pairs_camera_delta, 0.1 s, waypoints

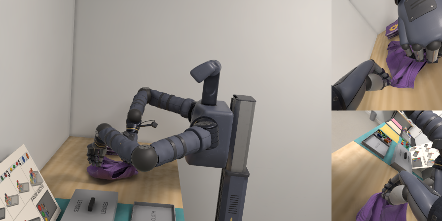R -163 243 1788, -9 96 28, -9 27 -96, 0, tips 15 37 125, 20 52 126, 4 48 126, -13 47 122, -28 49 109. L -303 244 1732, -10 96 28, 39 29 -87, 0, tips 14 -44 125, 19 -56 127, 4 -45 124, -13 -47 121, -28 -49 110. Base. Camera 1536, 9 -97 -21

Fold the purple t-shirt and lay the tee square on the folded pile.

R: position x=-5 y=-31 z=+6 rotation rx=+4.7 ry=+4.4 rz=+1.7 grip=+1 thumb thumb_x=+3 thumb_y=+23 thumb_z=-9 index index_x=+0 index_y=-12 index_z=-5 middle middle_x=+1 middle_y=-7 middle_z=-4 ring ring_x=+0 ring_y=+0 ring_z=+0 little little_x=+0 little_y=+0 little_z=+0 | L: position x=-8 y=-35 z=+17 rotation rx=+5.1 ry=+4.4 rz=+1.5 thumb thumb_x=+3 thumb_y=-22 thumb_z=-9 index index_x=+0 index_y=+18 index_z=-7 middle middle_x=+1 middle_y=+4 middle_z=-2 ring ring_x=+0 ring_y=-1 ring_z=+1 little little_x=+0 little_y=+0 little_z=+0 | base forward=+0 left=+0 turn_left=+0.0
